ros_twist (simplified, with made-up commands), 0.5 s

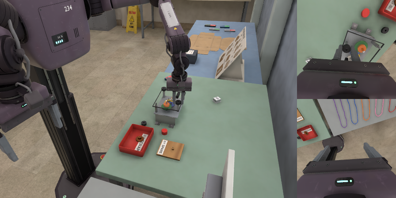R 417 -358 360, 0 0 -100, 0 -100 0, 110. L 501 248 108, 0 0 -100, -90 -44 0, 26. Base. Camera 845 -512 711, -46 68 -58, 85 53 -5

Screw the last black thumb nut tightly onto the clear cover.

right_twist: {linear: {x: 0.000, y: -0.001, z: 0.000}, angular: {x: 0.00, y: 0.00, z: 0.00}}
right_gripper: {position: 0.110}
left_twist: {linear: {x: 0.000, y: 0.000, z: 0.000}, angular: {x: 0.00, y: -0.01, z: 0.00}}
left_gripper: {position: 0.038}
cmd_vel: {linear: {x: 0.000, y: 0.000}, angular: {z: 0.000}}
